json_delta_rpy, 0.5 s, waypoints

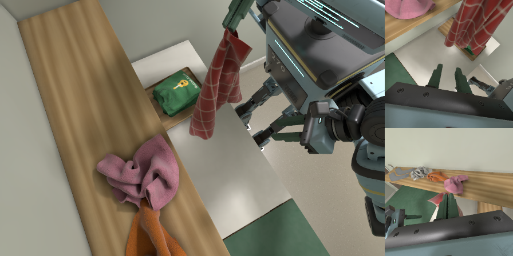R 459 30 738, 76 43 -49, 49 -87 -1, 2. L 385 220 533, 43 -44 -79, -76 -65 -5, 31. Base. Camera 667 285 1044, -16 -31 -94, -90 45 0

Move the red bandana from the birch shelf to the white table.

{"right": {"position": {"x": -0.2, "y": -0.1, "z": 0.2}, "grip": 0.00}, "left": {"position": {"x": 11.3, "y": -49.4, "z": 165.0}, "rotation": {"roll": -10.2, "pitch": -24.9, "yaw": -10.9}}}
